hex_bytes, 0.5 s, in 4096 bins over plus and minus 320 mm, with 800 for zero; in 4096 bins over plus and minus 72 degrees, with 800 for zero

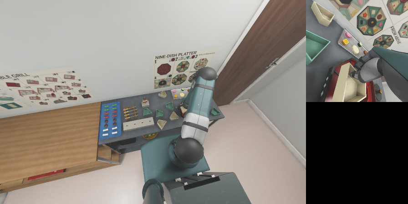R 319 894 570, 17 98 4, 16 -7 99, 0, tips 15 40 124, 21 52 125, 3 52 125. Base. Camera 985, 0 83 56, 100 0 0

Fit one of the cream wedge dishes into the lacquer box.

8118068BC7FF7D77D2FFF800800800800800800800800800800800800
